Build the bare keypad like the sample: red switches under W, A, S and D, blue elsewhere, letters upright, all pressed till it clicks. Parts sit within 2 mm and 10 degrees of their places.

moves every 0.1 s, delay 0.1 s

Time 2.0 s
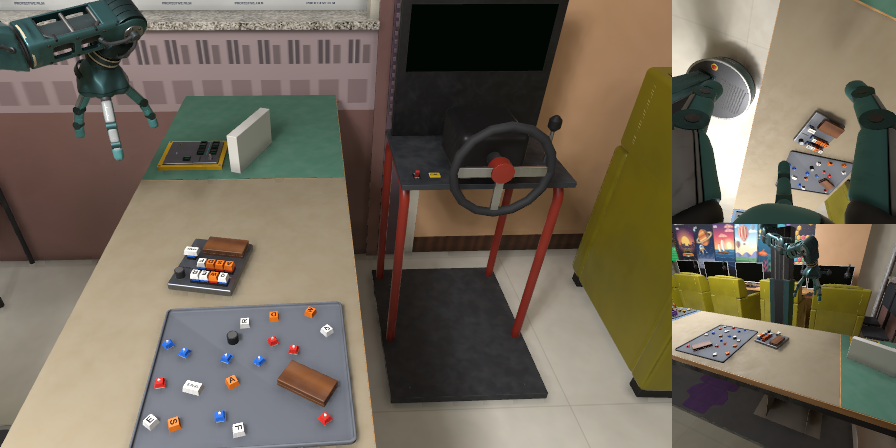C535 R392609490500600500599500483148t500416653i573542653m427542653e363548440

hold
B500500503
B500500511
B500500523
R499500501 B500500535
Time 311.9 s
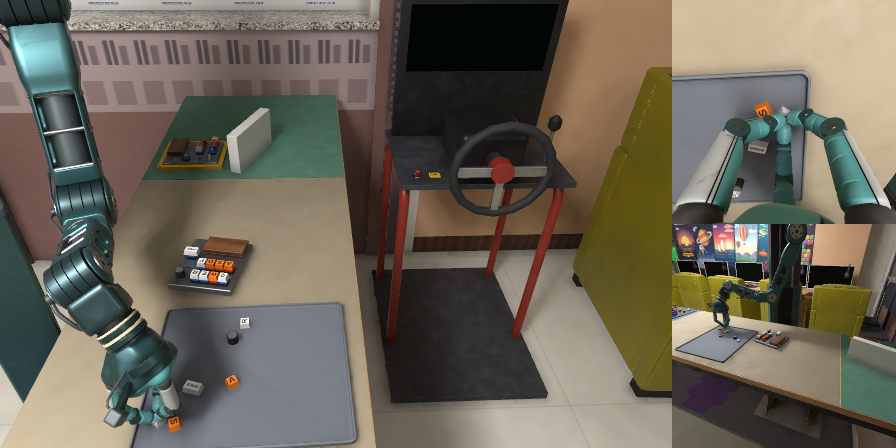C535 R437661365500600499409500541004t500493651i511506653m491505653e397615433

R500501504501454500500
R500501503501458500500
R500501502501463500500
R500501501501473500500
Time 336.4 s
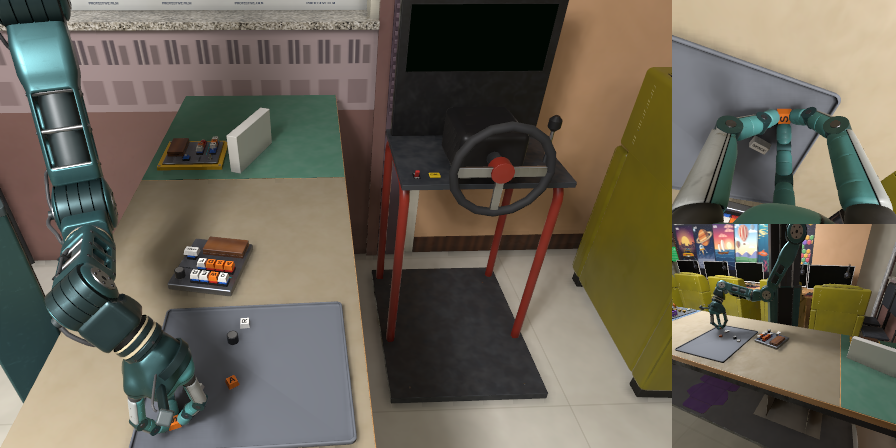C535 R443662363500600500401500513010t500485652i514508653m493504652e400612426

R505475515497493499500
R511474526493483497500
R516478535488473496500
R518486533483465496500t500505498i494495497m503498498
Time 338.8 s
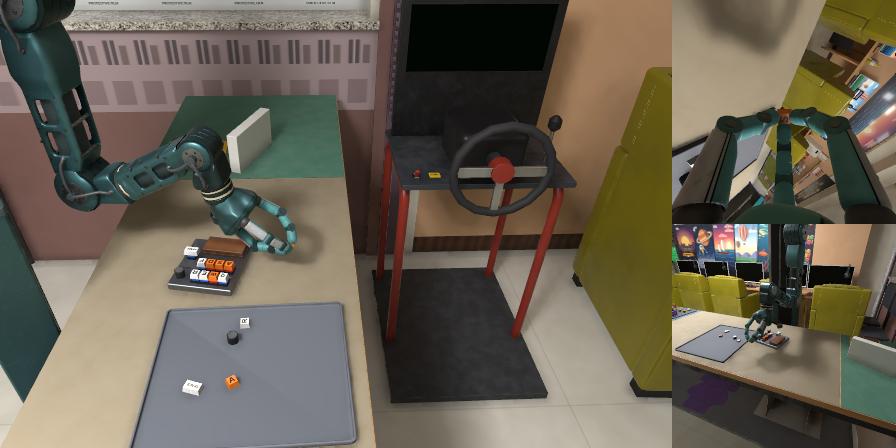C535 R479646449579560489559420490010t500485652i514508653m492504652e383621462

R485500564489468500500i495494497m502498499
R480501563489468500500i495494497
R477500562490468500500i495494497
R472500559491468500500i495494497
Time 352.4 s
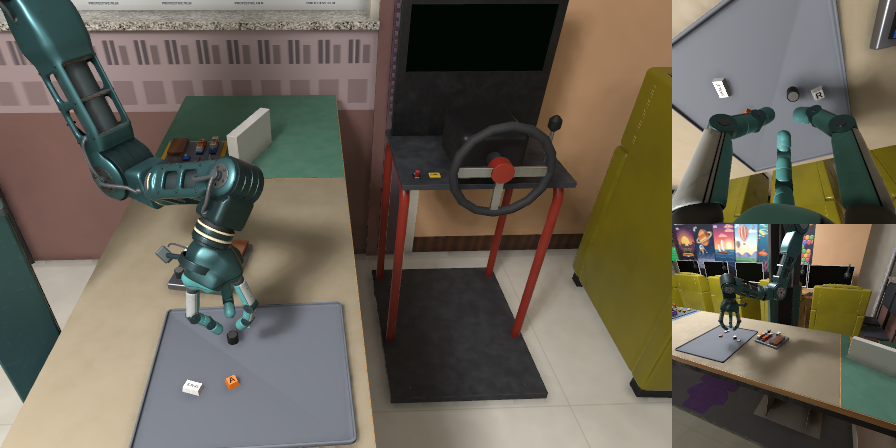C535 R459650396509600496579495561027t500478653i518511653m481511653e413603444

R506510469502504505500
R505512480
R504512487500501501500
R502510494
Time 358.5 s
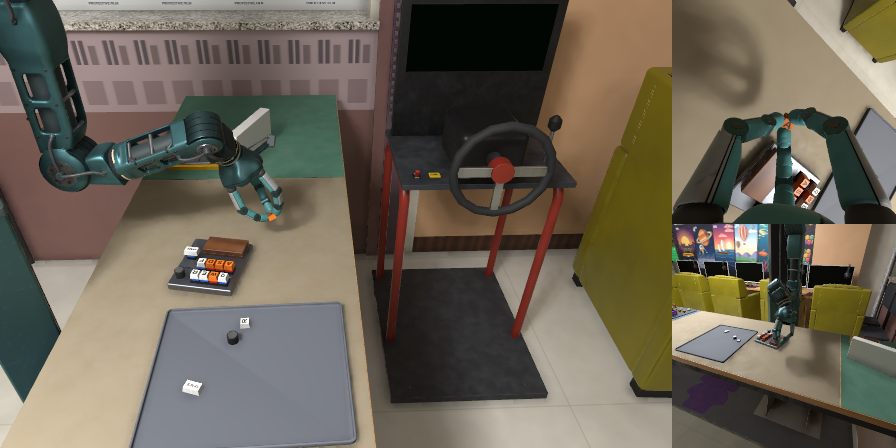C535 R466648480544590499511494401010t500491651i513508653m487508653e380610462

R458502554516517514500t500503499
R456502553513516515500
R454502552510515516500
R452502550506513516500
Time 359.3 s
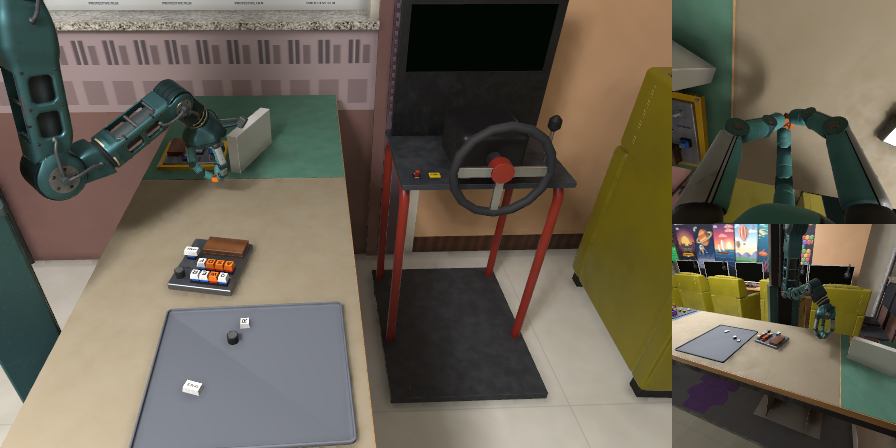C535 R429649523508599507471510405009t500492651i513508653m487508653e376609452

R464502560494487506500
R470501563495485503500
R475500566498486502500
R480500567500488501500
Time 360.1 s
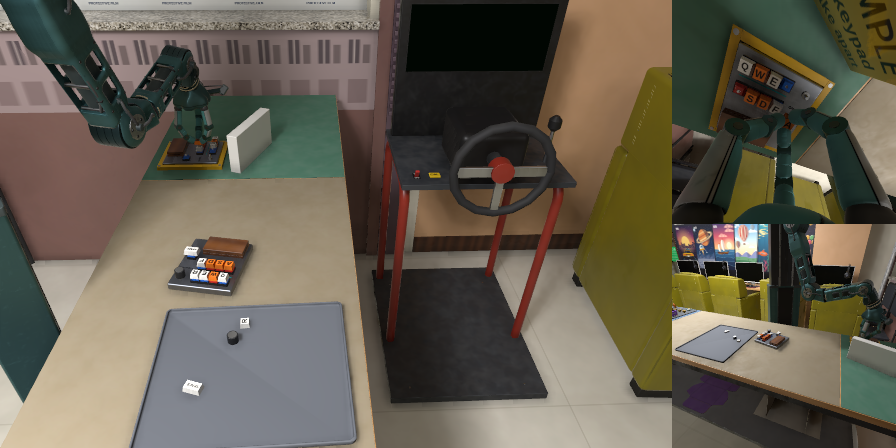C535 R409650574500600498500498400009t500492651i513508653m487508653e393604492

R499504536i492497497m507497497
R500505527501498500500i492497497m507497497
R501506518i492497497m508497497
R501507509i492497496m508497496
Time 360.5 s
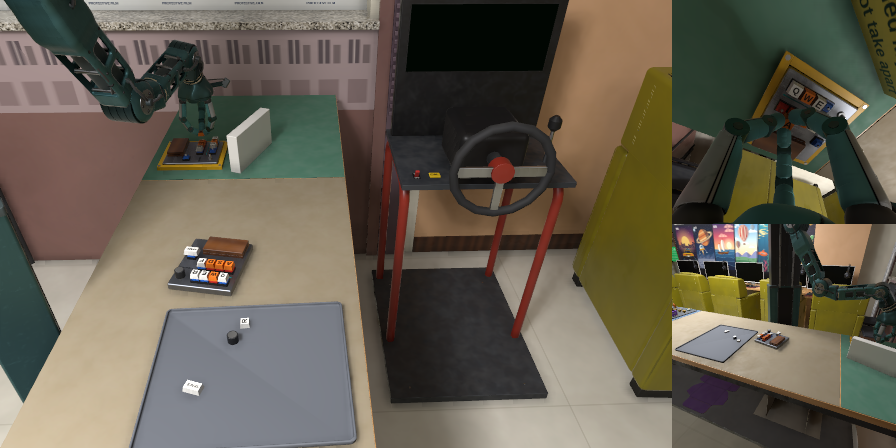C535 R408652589500600499504499400009t500492651i513508653m486508653e395597506

R501507502i492497496m508497497
R501505500i492497496m508497497
Ri492497497m508497497
R500501499i492497496m508497496
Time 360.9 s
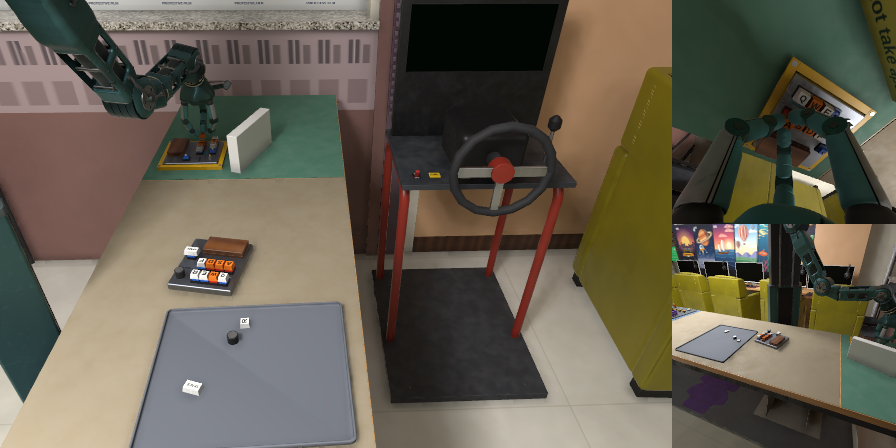C535 R408654590500600500504500400009t500492651i513508653m486508653e395596508

Ri492497496m508497496
R500501500i492497496m508497496
Rt500501500i492497497m508497497
Ri492497497m508497497
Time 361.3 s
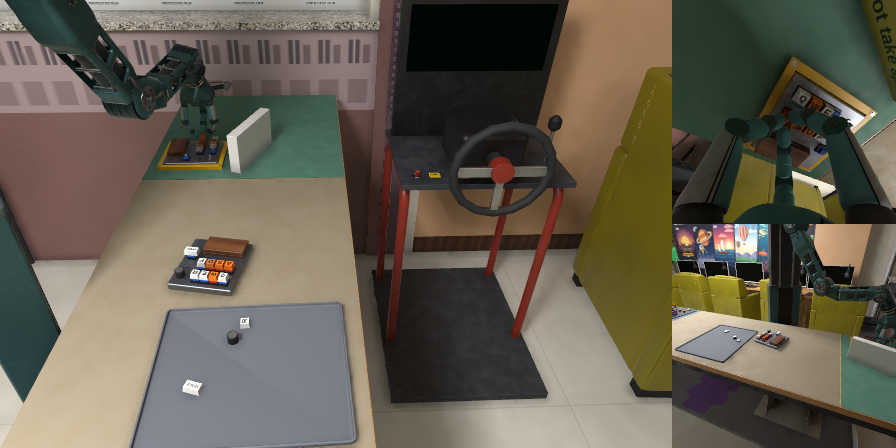C535 R408655590500600500504500400009t500492651i513508653m487508653e395596508

Ri492497496m508497496
Ri492497496m508497496
Ri492497496m508497496
Ri492497496m508498496
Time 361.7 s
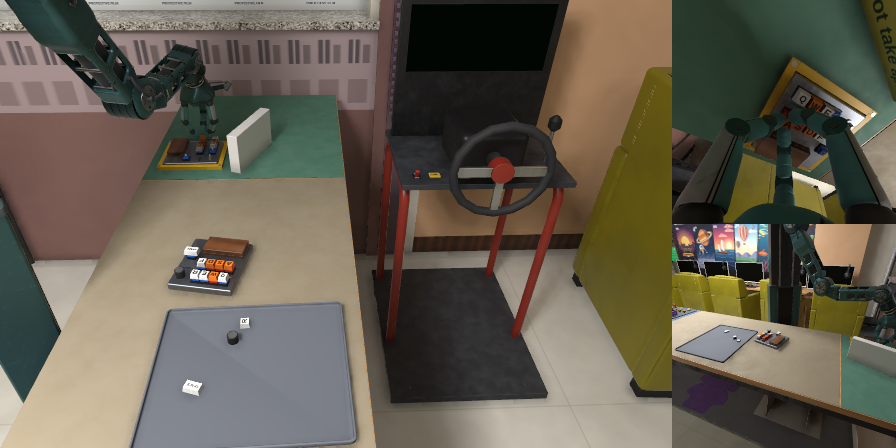C535 R408655590500600500504500400009t500492652i513508653m487508653e395596508

R499501499501501500500i492497496m508498497
R498502499i492497496m508498497
R498504499500501500500i492497496m508498497
R499504500i492497496m508497496
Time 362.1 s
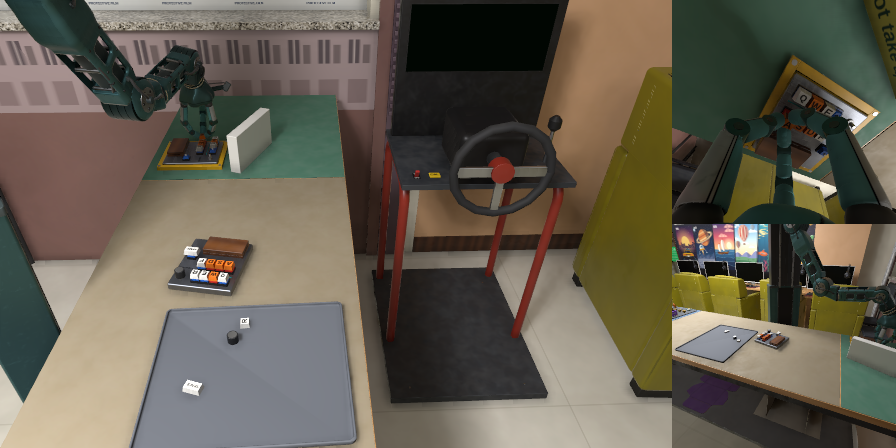C535 R408655590500600501503501400009t500492652i513508653m486508653e395596507

R500504500i492497496m508497496
R501504500i492498496m508497496
R501504499i492498497m508498497
R500503499i492498497m508498497
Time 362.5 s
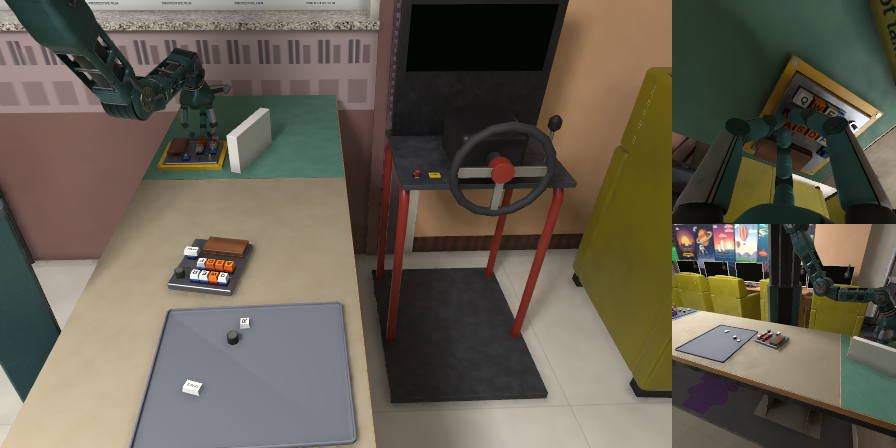C535 R408657590500600500503500400009t500492652i513508653m487508653e395596507

Ri492498497m508498497
R500501500i492498497m508498497
Ri492498497m508498497
Ri492498497m508498497
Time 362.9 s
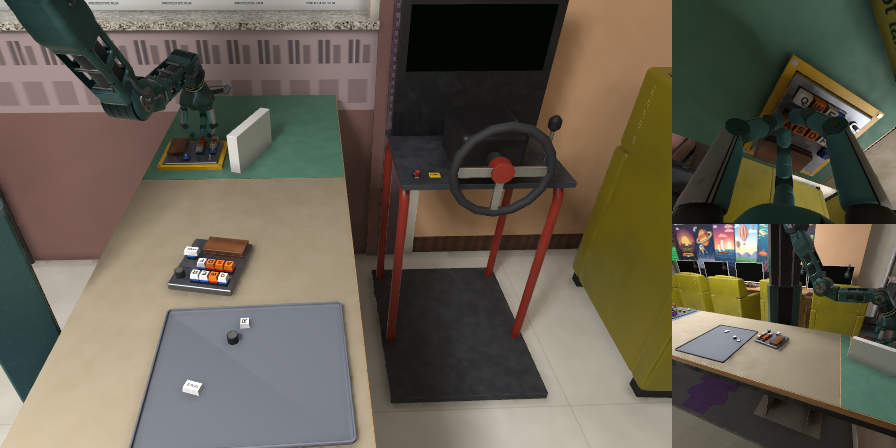C535 R408657590500600500503500400010t500492652i513508653m486508653e395596507

Ri496499498m504499498
Rt500499500i499500500m501500500
Ri501500500m499500500
Rt500498500i501501500m499501500
Rt500497500i502501500m498501500
Rt500497500i503502500m497502500
Rt500496500i504502500m496502500
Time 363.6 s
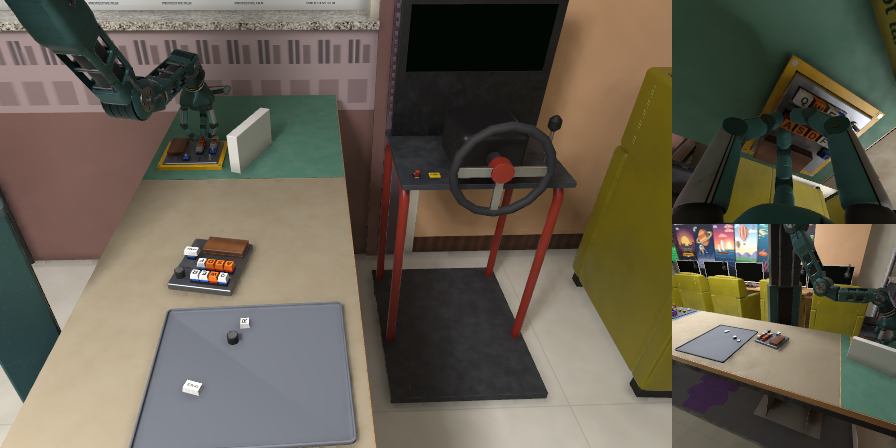C535 R408657590500600500503500400014t500489652i515509653m484509653e395596507

Rt500496500
Rt500495501i500500499m500500499
Rm502499500
R500497500t500498500i499500500
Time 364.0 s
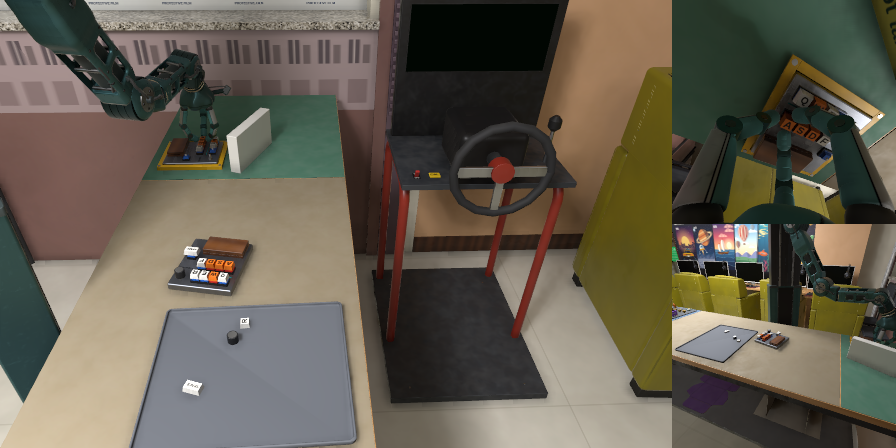C535 R407657590500600500503500400021t500484652i517510652m482510653e395596507

R500494500t500499500i499499500m502499500
R500492500t500499500
R500492500
R500494500
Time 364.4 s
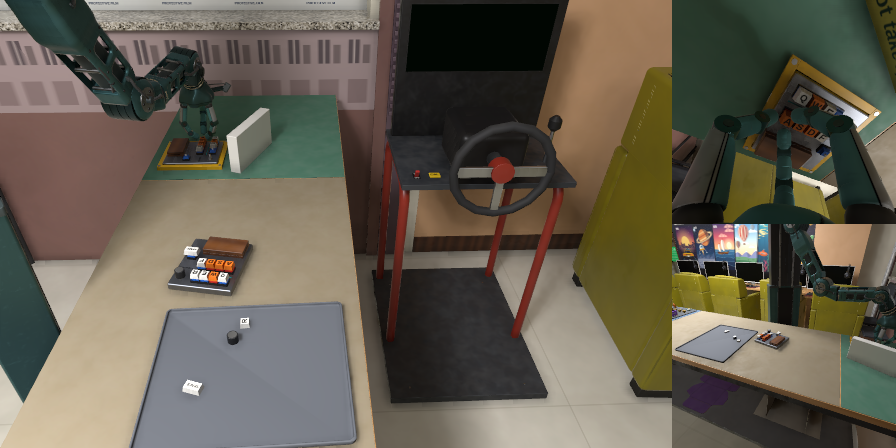C535 R407655590500600500503500400020t500483652i516509652m484509653e395596507

hold
hold
R500499500
hold
R500500498t500505500i496498500m505497500
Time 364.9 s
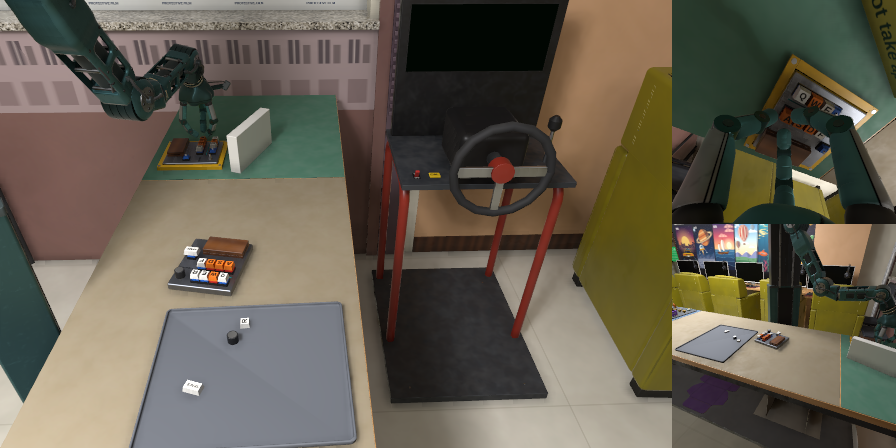C535 R407654590500600500503500400020t500482652i516509652m484509653e395596507

R501501495
R501501495t500505500i496498500m505497500
R500501497t500505500i496498500m505497500
Rt500505500i496498500m505497500
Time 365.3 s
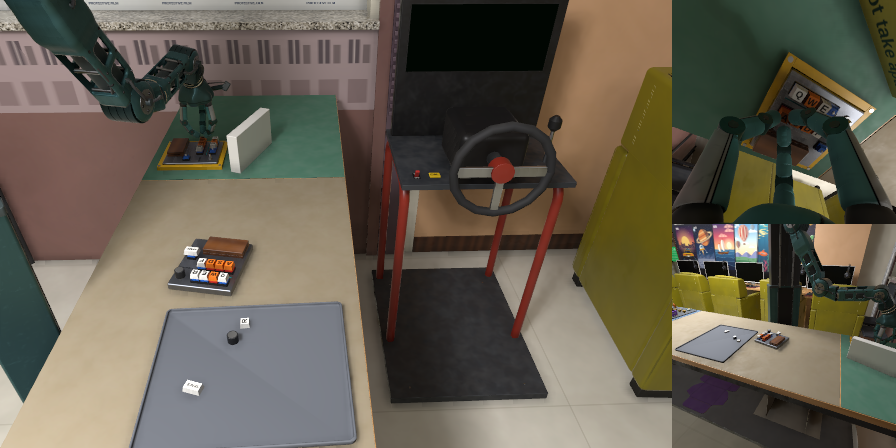C535 R408654588500600500503500400011t500487652i513507652m488507653e394597506

R500501500t500505500i496498500m505497499
R500503501t500505500i496497500m505497499
R500506500t500504500i496497500
R500507500i495497500
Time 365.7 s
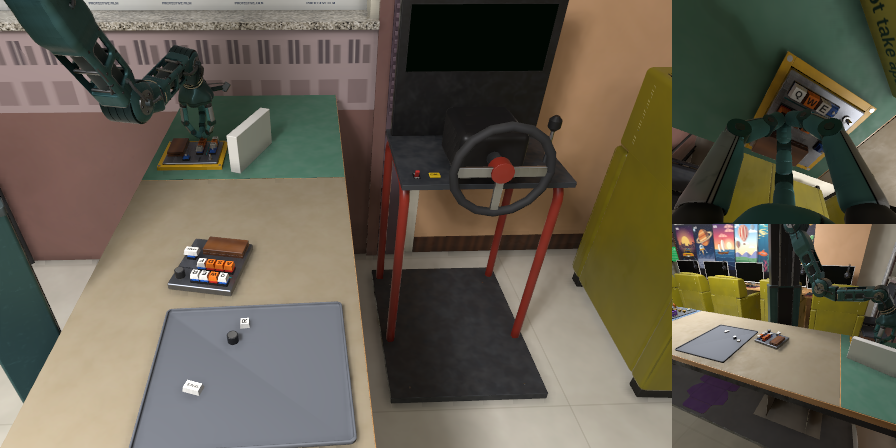C535 R408655588500600500503500400001t500492653i509505653m493504653e394597506

R500511499t500504498i496498498m505497498
R500513499t500506497i494497497m507496497
R500513500
hold
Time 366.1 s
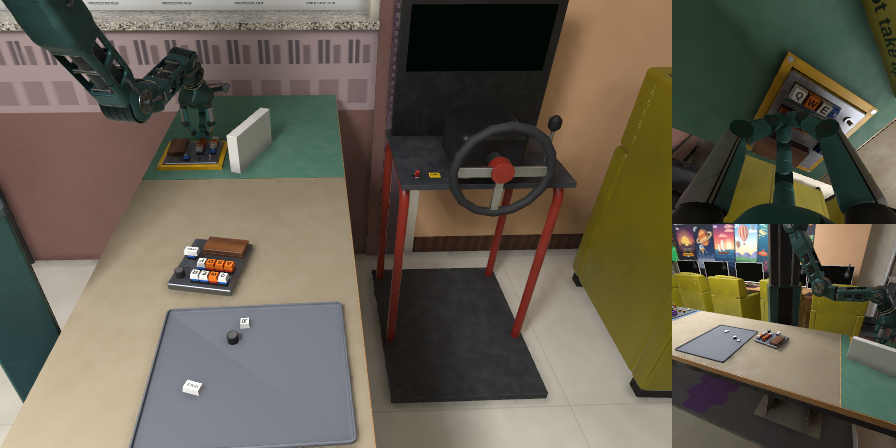C535 R407655588500600501503501400000t500493653i508504653m493504653e394597506

hold
R501508500
R501501500
R501495500m506497497
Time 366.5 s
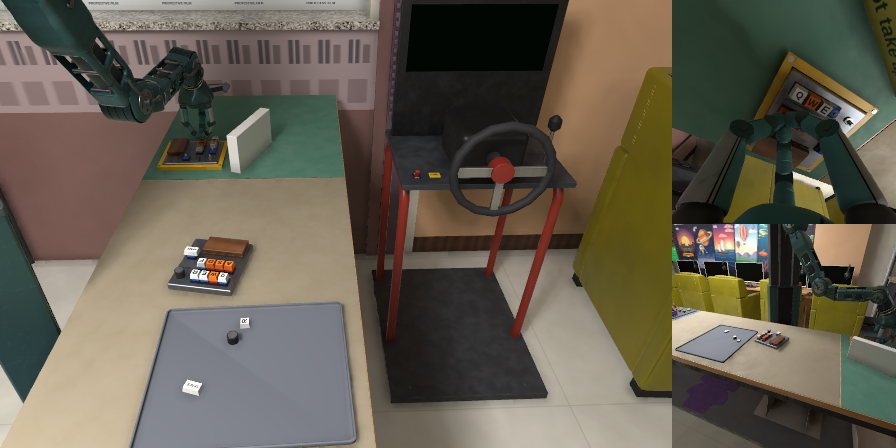C535 R407655588500600501503501400000t500493653i507504653m493504653e395597506

R500491500t500505497
R500491499
hold
R500498499i495497497
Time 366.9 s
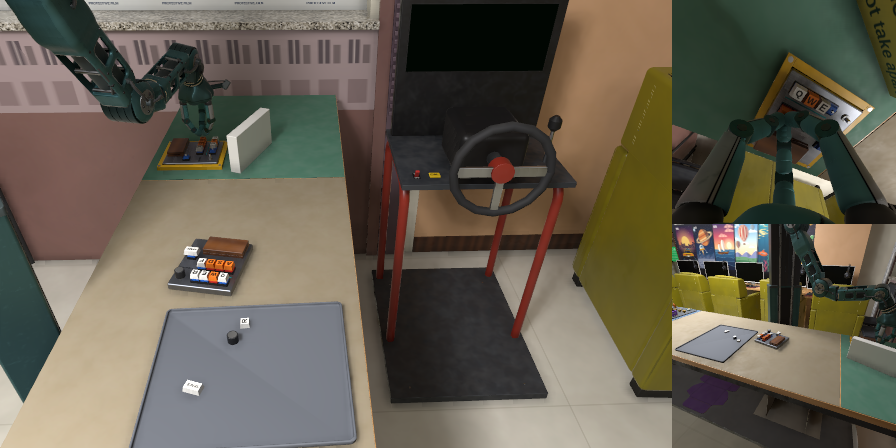C535 R408653588500600500503500400000t500493653i507504653m493504653e394597506

Rt500505498m505497497
Rt500504498
hold
R500499497m505497497
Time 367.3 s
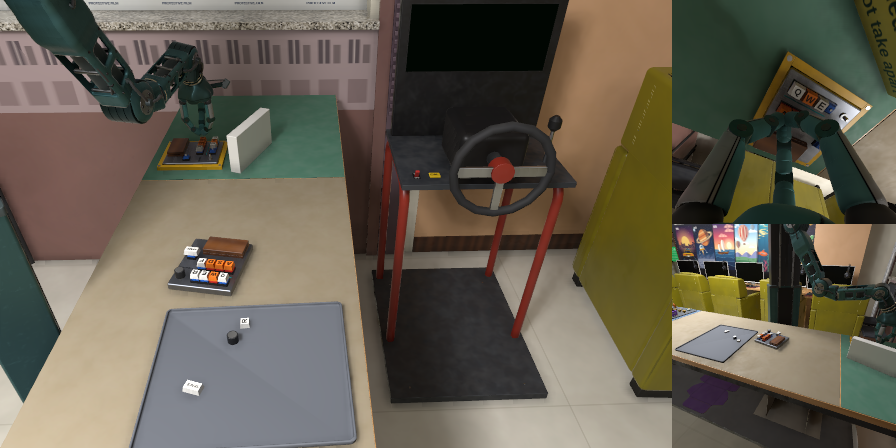C535 R408652588500600500503500400000t500493653i507504653m493504653e394597506

R500496486500501500500t500499498i499499498m500500498
R501493472t500491499i506504499m493504499
R503494456500503500500t500485500i511506500m488507500
R506495445500504500500m488507501
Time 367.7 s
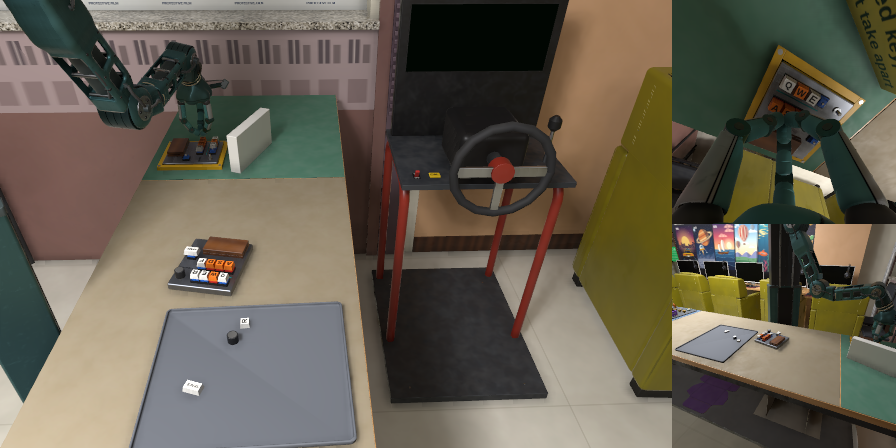C535 R408651583500600500502500400002t500490652i508505652m492505652e394600501

R510498436499506500500t500493500i507504501
R513499433499508500500m497502500
R516501433499510500500
R518501434499512500500
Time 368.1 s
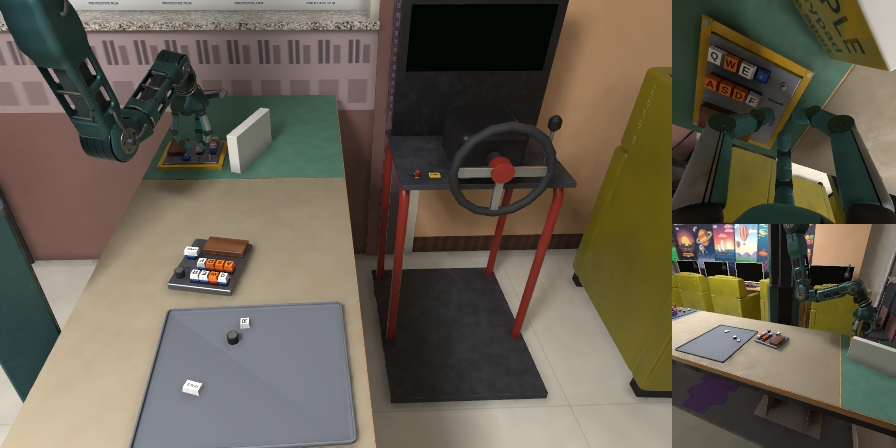C535 R411649559500600501494501400027t500478652i518510653m481511653e391608480

R521501434499515500500t500501500m501500500
R524501434499517500500
R526501435499520500500
R527501436499523500500
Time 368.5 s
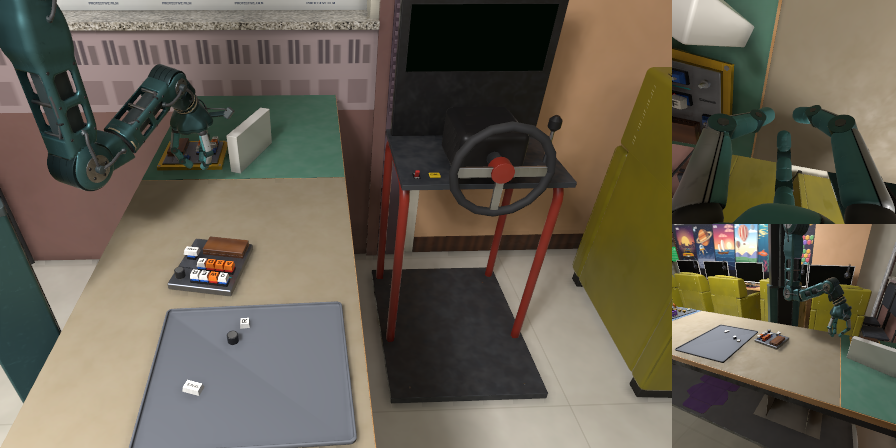C535 R419649532500600501474501403026t500479652i518511653m481511653e383610459

R529501437499526500500
R530501437499528499500
R531501437499531499500
R528501443499529499500
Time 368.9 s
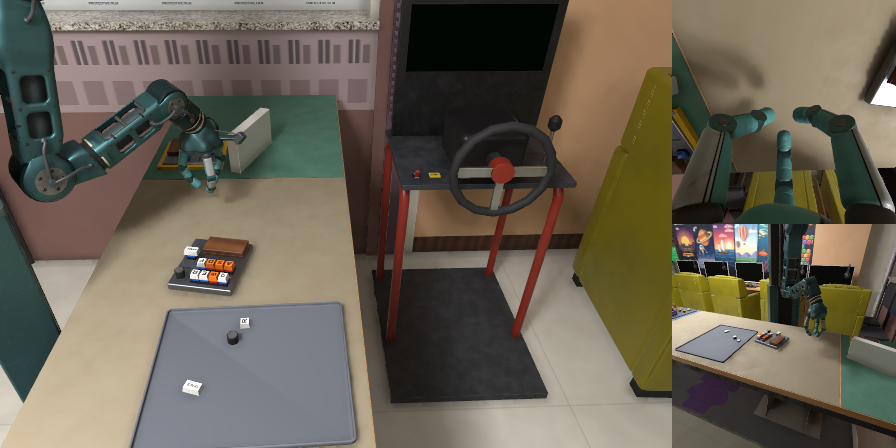C535 R430649506499600501443501418026t500479652i518511653m481511653e371608450

R518501465499519500500
R508500487
hold
R501501500
